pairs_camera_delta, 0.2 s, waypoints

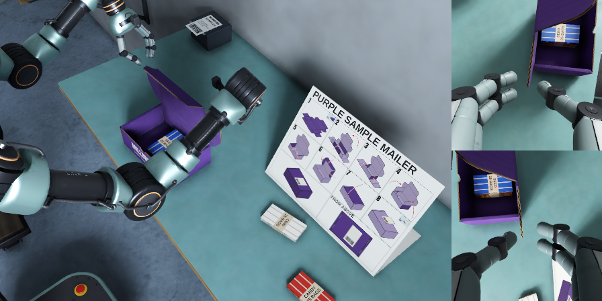R -8 -77 1264, -21 24 95, 78 -54 31, 24, tips 0 -21 145, 12 20 147, -12 20 147. L -244 -279 1433, 41 76 50, -69 62 -38, 23, tips 0 21 145, 12 -20 146, -12 -20 147. Base. Camera 1150, 0 -64 -77

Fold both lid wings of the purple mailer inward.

R: position x=-10 y=+10 z=+23 rotation rx=+1.5 ry=+1.3 rz=-0.8 grip=-7 thumb thumb_x=+0 thumb_y=+3 thumb_z=-1 index index_x=+0 index_y=-4 index_z=-1 middle middle_x=+0 middle_y=-4 middle_z=-1 | L: position x=+7 y=+24 z=+12 rotation rx=+1.5 ry=+1.4 rz=-0.7 grip=-7 thumb thumb_x=+0 thumb_y=-4 thumb_z=+0 index index_x=+0 index_y=+3 index_z=+0 middle middle_x=+0 middle_y=+4 middle_z=-1 | base forward=+0 left=+0 turn_left=+0.0
